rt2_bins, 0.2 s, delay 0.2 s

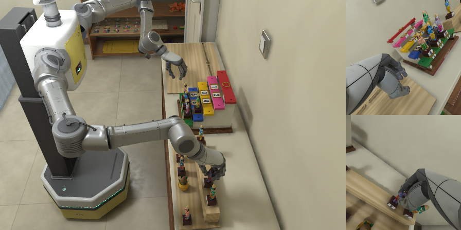R 727 -536 152, 0 0 -100, 99 11 0, 9, tips 16 38 134, 25 63 135, 7 63 135, -11 59 131. L 590 122 101, 20 -6 -98, -93 31 -21, 27, tips 15 -29 134, 25 -72 135, 6 -73 135, -11 -73 131. Base. Camera 605 -1189 1045, -2 73 -68, 100 4 1

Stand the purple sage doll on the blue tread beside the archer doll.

0 128 128 131 128 128 128 255 128 128 128 128 128 128 128 128 128 128 128 128 128 128 128 128 128 128 188 128 128 128 128 128 128 128 128 128 128 128 128 128 128 128
